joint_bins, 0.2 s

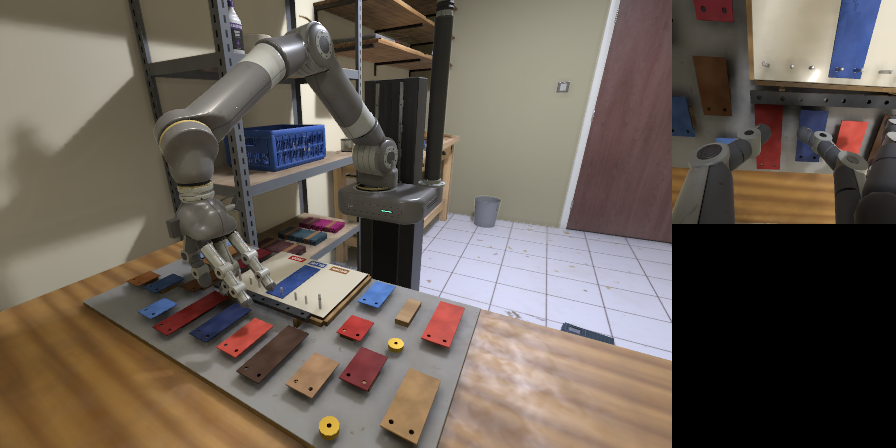R joints 14 38 11 85 -27 69 -110, 673 -63 80, -1 0 -100, -1 100 0, 35, tips 0 -30 176, 30 125 157, 0 28 178, -30 125 156. Torso joints 663. Base. Camera 1014 457 408, -79 -51 -35, -53 85 -3

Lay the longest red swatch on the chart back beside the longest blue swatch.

129 144 126 103 124 138 120 59 128 128 128 128 128 128 128 128 128 128 128 128 128 128 128 128
